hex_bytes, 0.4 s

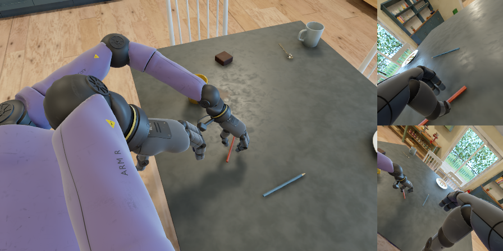R -43 394 260, 0 100 0, 95 0 30, 83, tips 17 -11 104, 26 92 107, 7 92 107. L 129 733 529, 0 100 -2, -94 0 34, 24, tips 17 -21 105, 26 -60 106, 7 -60 106. Camera 1526, -2 76 64, 100 2 0

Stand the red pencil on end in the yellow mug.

7FF7FC7FF8008008000008008008008008008008008008008067F7822800800800B55800800800800800800800800800
